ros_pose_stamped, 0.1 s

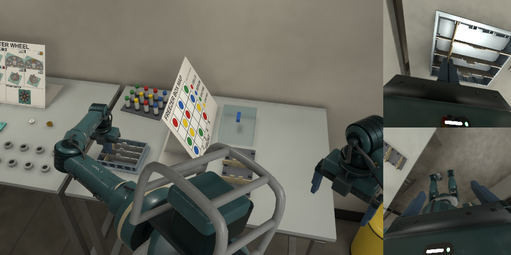R 328 -129 447, 0 0 -100, 0 -100 0, 110. L 223 736 48, 0 1 -100, 53 -85 -1, 1. Base. Camera -228 -261 1122, 50 54 -68, 72 -69 -2
right_pose: {position: {x: 0.3281, y: -0.1287, z: 0.4468}, orientation: {x: -1.000, y: 0.000, z: 0.000, w: 0.000}}
right_gripper: {position: 0.1100}
left_pose: {position: {x: 0.2234, y: 0.7358, z: 0.0482}, orientation: {x: -0.961, y: -0.278, z: -0.002, w: 0.006}}
left_gripper: {position: 0.0011}
base: {forward: 0.0000, left: 0.0000, turn_left: 0.000}

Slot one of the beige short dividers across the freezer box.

right_pose: {position: {x: 0.3282, y: -0.1284, z: 0.4467}, orientation: {x: -1.000, y: 0.000, z: 0.000, w: 0.000}}
left_pose: {position: {x: 0.2234, y: 0.7366, z: 0.0475}, orientation: {x: -0.961, y: -0.278, z: -0.003, w: 0.007}}
left_gripper: {position: 0.0001}
base: {forward: -0.0002, left: 0.0001, turn_left: 0.000}
